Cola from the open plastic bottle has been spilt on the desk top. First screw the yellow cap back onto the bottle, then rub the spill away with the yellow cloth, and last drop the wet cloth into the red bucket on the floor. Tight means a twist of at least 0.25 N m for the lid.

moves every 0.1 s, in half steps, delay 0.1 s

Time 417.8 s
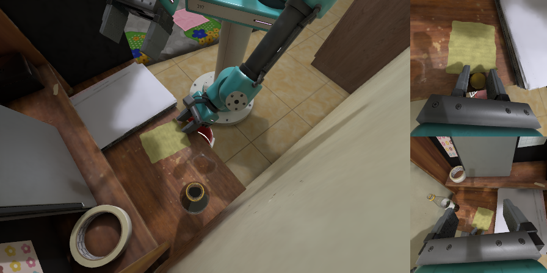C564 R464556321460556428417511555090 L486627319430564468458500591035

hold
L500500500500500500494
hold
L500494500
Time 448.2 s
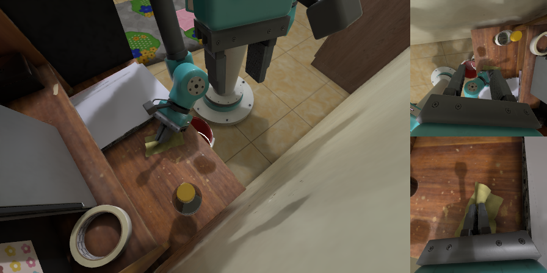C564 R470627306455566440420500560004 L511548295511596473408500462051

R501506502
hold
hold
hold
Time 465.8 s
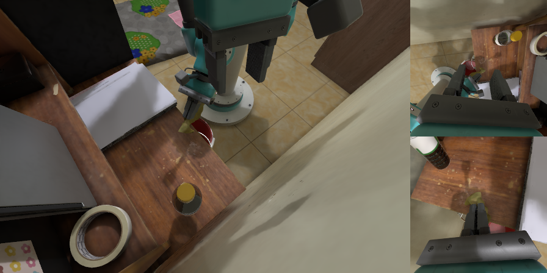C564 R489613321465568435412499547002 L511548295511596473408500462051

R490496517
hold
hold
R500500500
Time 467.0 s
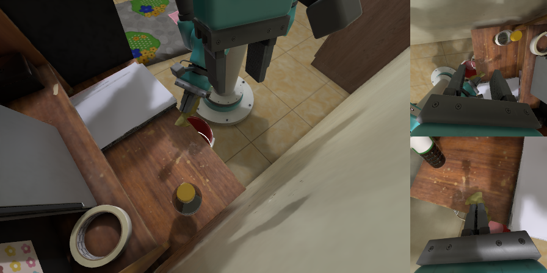C564 R487612324466568436411499547002 L511548295511596473408500462051

hold
hold
hold
R503506489
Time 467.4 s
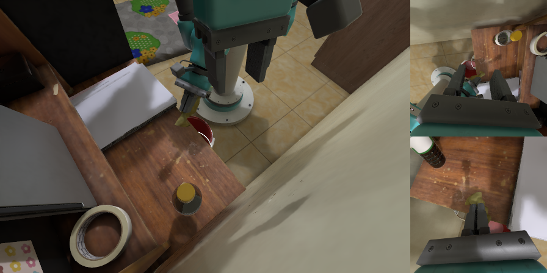C564 R487612324466568436411499547002 L511548295511596473408500462051

R506512478
R511518464498500501500
R514522453
R515532448498500501500
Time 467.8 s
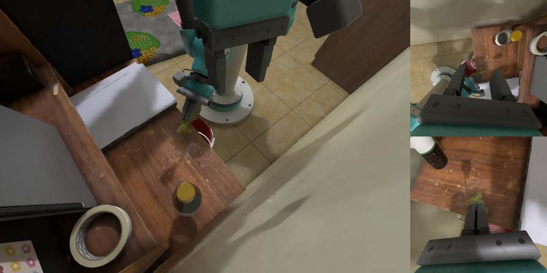C564 R489615318465568435412499547002 L511548295511596473408500462051

R514540453
R510542468498500501500
R506538484
R500528494
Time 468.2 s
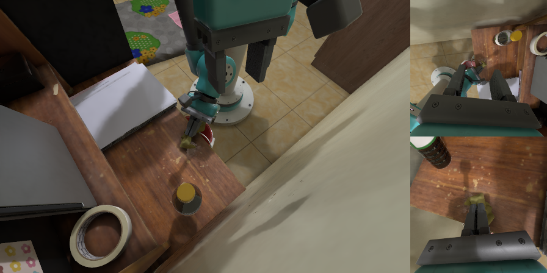C564 R492624310465567435412499547002 L511548295511596473408500462051

R499518498
hold
R500502500
hold
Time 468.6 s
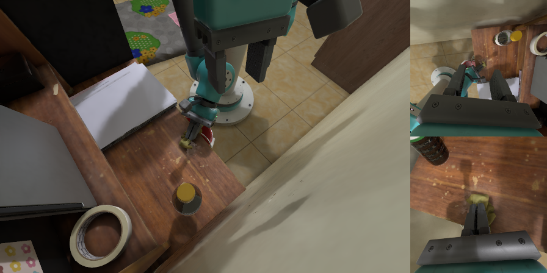C564 R492627309465567434412500547002 L511548295511596473408500462051

R500502500
R503502495
R519508470
R536512441
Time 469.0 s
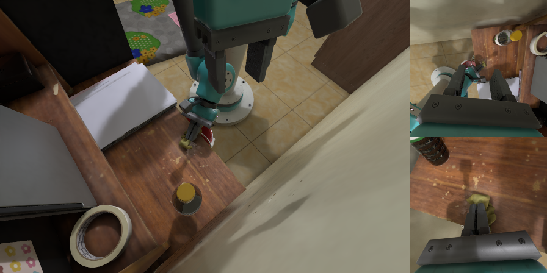C564 R492627309465567434412500547002 L511548295511596473408500462051

R545516428
R540518433
R501518481
R459520532
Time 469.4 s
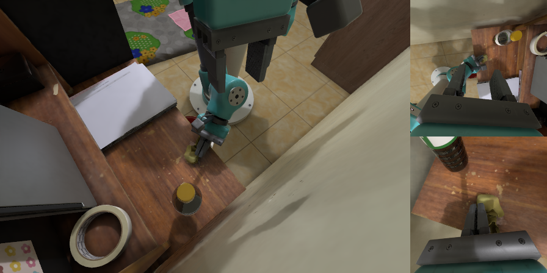C564 R500627295464567435412499547002 L511548296511596473408500462051

R432520556
R436522555
R475522509 L499500498
R518522458
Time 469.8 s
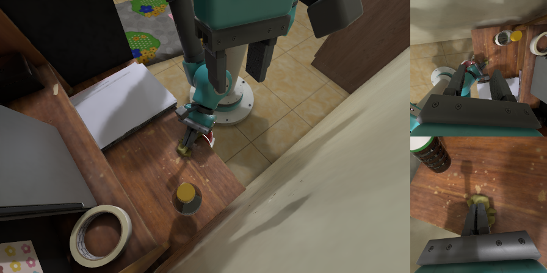C564 R489627304465566433411501546002 L511548295511596473407500462051

R542522426 L501502498
R543522428
R504522476 L500502500
R462522527
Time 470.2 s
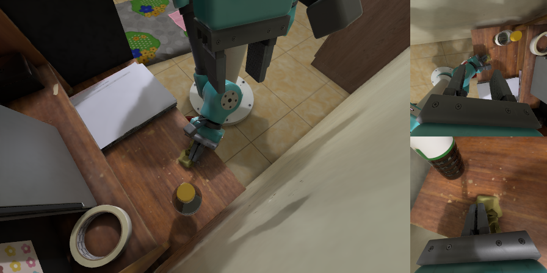C564 R496627292464567435412498547002 L511548295511596473408500462051

R436522553
R438522554 L499500498
R476524513
R520524468 L502500499
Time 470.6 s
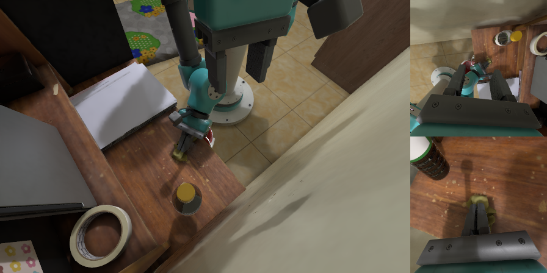C564 R486627300465566433411501546002 L511548295511596473407500462051

R548524441
R549522445 L500500500
R517522493
R476522548
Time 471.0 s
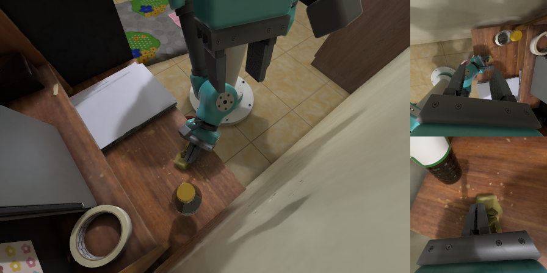C564 R493627291464566435412498547002 L510548296511596473408500462051

R453522579
R455524577 L499500498
R500524523
R547524466
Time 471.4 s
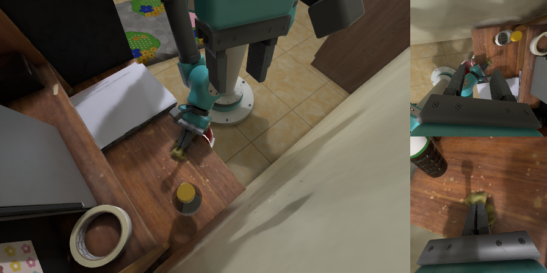C564 R486627303465565433411501546002 L511548295511596473408500462051

R579524433
R576522436 L500502500
R531522492
R477522554
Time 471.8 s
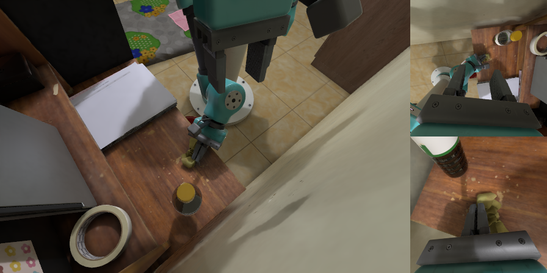C564 R498627292464566434412498547002 L511548296511596473408500462051

R446522589
R445524588 L500500500
R492524531
R544524469 L501500498
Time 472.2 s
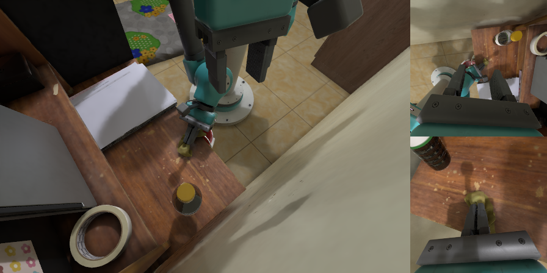C564 R490627306465565433411501546002 L511548295511596473408500462051

R576524438
R574522436 L499500498
R527522486 L498500501
R476522540
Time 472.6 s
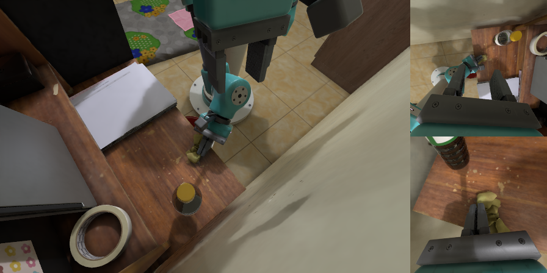C564 R502627296464566435412498547002 L510548295511596473408500462051

R446522569 L500500500
R441522572
R461522548 L500500500
hold
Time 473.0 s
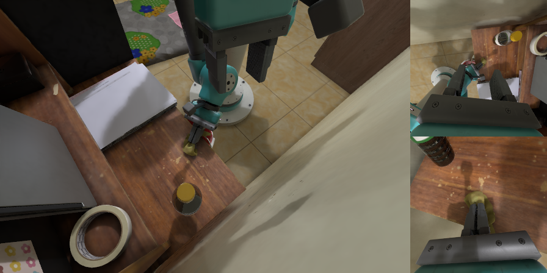C564 R493627308465565433411501546002 L511548295511596473407500462051

hold
hold
R495508512
R496492518 L499502498
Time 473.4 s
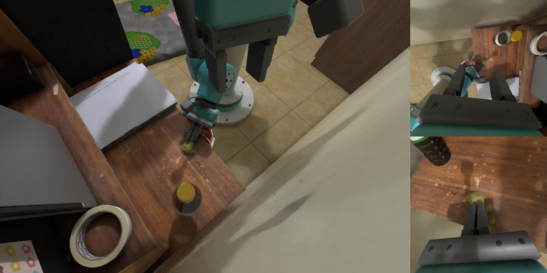C564 R493627309465566433411500547002 L511548295511596473407500462051

R499466527502502499500
R502442539500506500500 L500500500
R505444565502516499500
R509458587502524499500
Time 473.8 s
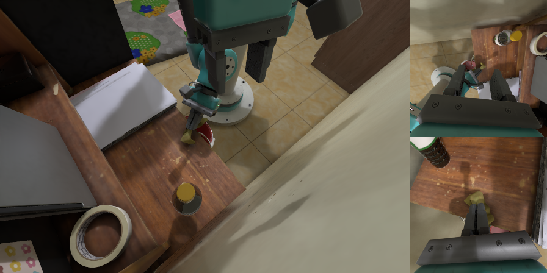C564 R492619316463567436413500550002 L511548295511596473408500462051

R510468599502528499500
R509474601502530499500
R506480590502528501500 L500500500
R506482575502524501500
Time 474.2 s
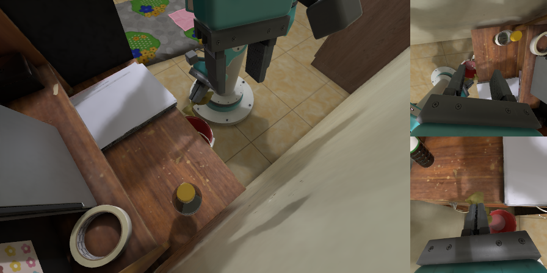C564 R494612337452568445425500566002 L511548295511596473408500462051

R505488555502516499500
R503492534500510500500
R503498518500506500500
R502498508
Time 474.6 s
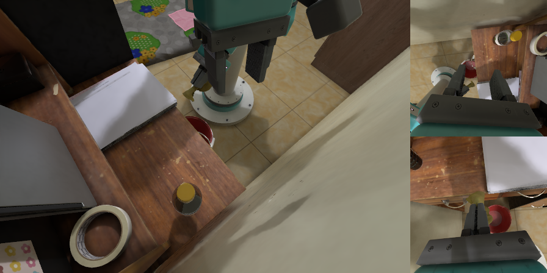C564 R495610347446568450432499573002 L511548295511596473408500462051

hold
hold
hold
hold
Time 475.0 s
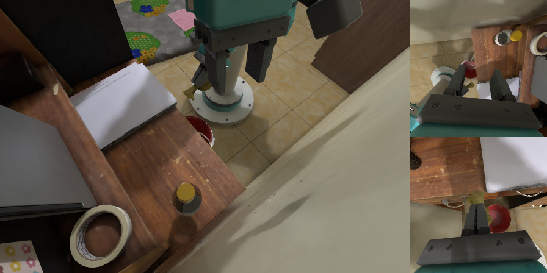C564 R495609348446568451433499574002 L511548295511596473408500462051

hold
hold
hold
hold
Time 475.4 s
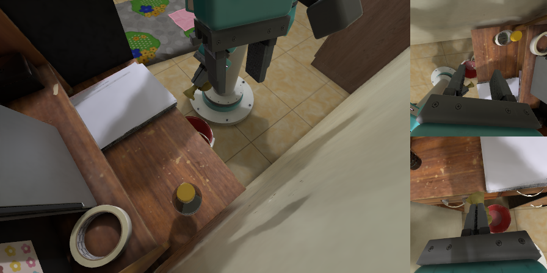C564 R495609348446568451433499574002 L511548295511596473408500462051

hold
hold
hold
hold
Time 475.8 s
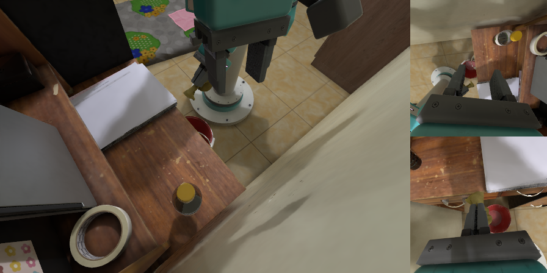C564 R495609348446568451433499574002 L511548295511596473408500462051

hold
hold
hold
hold
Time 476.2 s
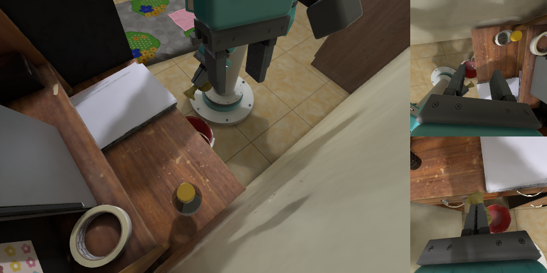C564 R495609348446568451433499574002 L511548295511596473408500462051

hold
hold
hold
hold
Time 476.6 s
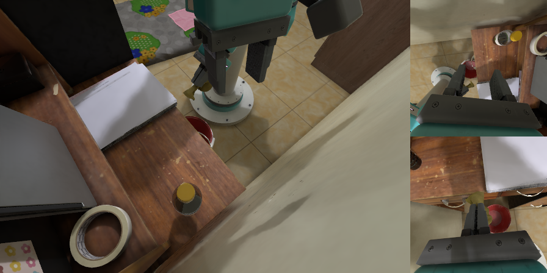C564 R495609348446568451433499574002 L511548295511596473408500462051

hold
R501514504501502502500
R502532508502502501500
R506554513
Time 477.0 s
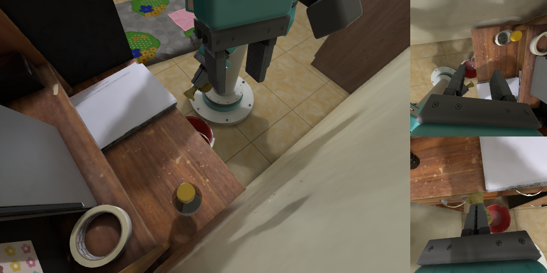C564 R495612348445568452433498574002 L511548295511596473408500462051

R509570518
R512588522
R511598524502498499500
R507604525
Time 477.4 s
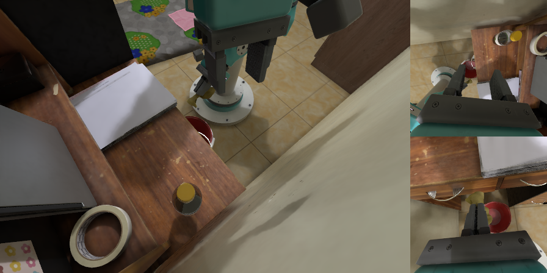C564 R497625352445568452433498574002 L511548295511596473408500462051

R503604526502500499500
R496604524
R489604522501502502500
R485606521
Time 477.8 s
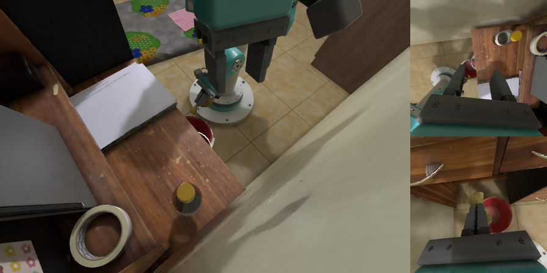C564 R497651358445569453433497574002 L511548295511596473408500462051

R482604517500502500500
R479606514
R480606512
R480606512498500501500
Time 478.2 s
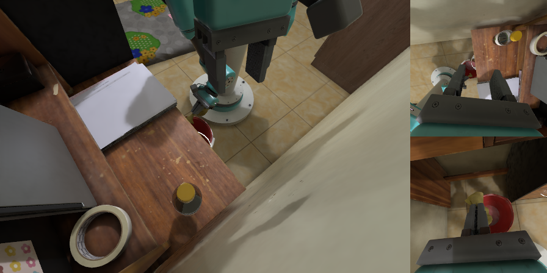C564 R493671361444569454434496575002 L511548295511596473407500462051

R480604512
R478604512498502499500
R478602512
R479602514496500499500
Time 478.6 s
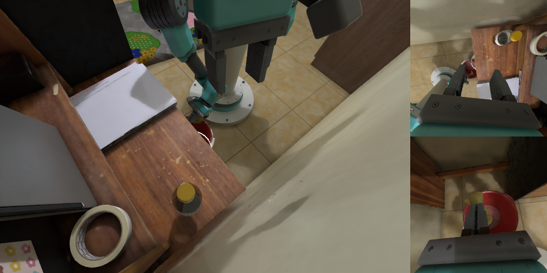C564 R488697364443568454435497576002 L511548295511596473407500462051

R479594514496500499500
R483580515
R487562512
R492540508498500501500
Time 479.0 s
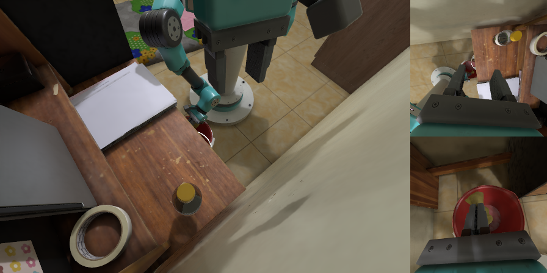C564 R484716367443567452435499576002 L511548295511596473407500462051

R495522505
R499510504
hold
R500500500
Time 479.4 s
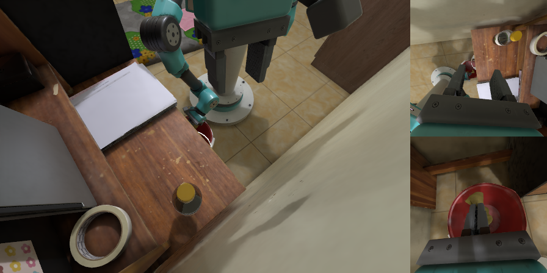C564 R484721368443567452435499576002 L511548295511596473408500462051

hold
hold
hold
hold
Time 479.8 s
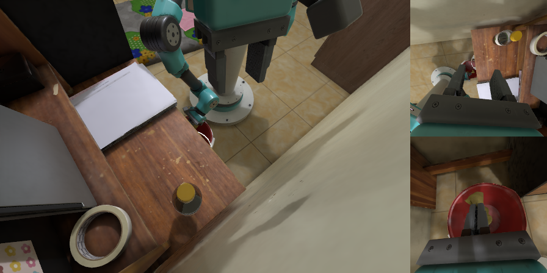C564 R483721368443567452435499576002 L511548295511596473408500462051

hold
hold
hold
hold
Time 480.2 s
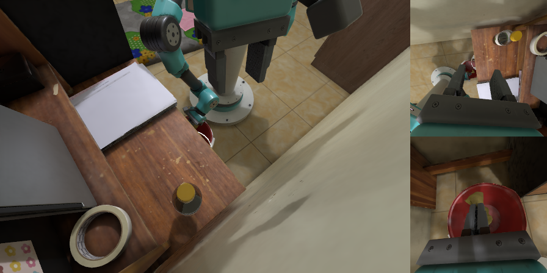C564 R484721368443567452435499576002 L511548295511596473408500462051

R500500500500502500540
R500500500500502500540
R500500500500500500540
R500500500500500500540
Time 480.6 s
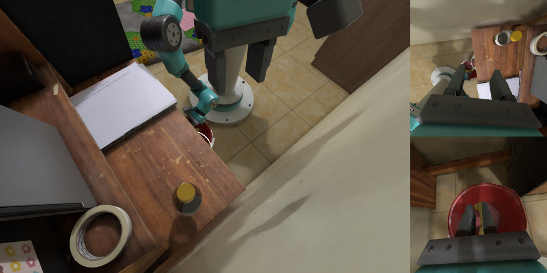C564 R484721368443567452435499576021 L511548295511596473408500462051

R500500500500500500540
R500500500500500500536
hold
hold
